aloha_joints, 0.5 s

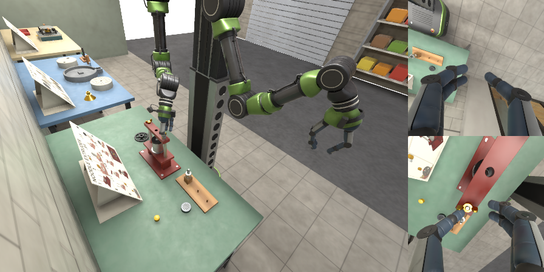R joints -63 4 104 -16 -72 -155, 319 181 255, 0 -1 -100, -79 -62 1, 42, tips 0 -29 145, 12 30 146, -12 30 147. L joints 88 25 113 -11 -99 -168, 83 744 461, 0 0 -100, -26 97 0, 30, tips 0 24 146, 12 -23 147, -12 -23 147. Torso joints 796. Base. Camera 693 789 856, -55 -52 -65, -74 67 9
[1.528, 0.441, 1.971, -0.193, -1.729, -2.935, 0.24, 0.000, 0.024, 0.146, 0.012, -0.023, 0.147, -0.012, -0.023, 0.147, -1.096, 0.071, 1.823, -0.286, -1.260, -2.712, 0.33, 0.000, -0.029, 0.145, 0.012, 0.030, 0.146, -0.012, 0.030, 0.147, 0.796, 0.000, 0.000, 0.000]

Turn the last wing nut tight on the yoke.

[1.528, 0.441, 1.972, -0.193, -1.730, -2.935, 0.24, 0.000, 0.025, 0.146, 0.012, -0.023, 0.146, -0.012, -0.023, 0.146, -1.067, -0.019, 1.926, -0.270, -1.264, -2.741, 0.37, 0.000, -0.034, 0.146, 0.012, 0.030, 0.146, -0.012, 0.031, 0.146, 0.796, 0.000, 0.000, 0.000]
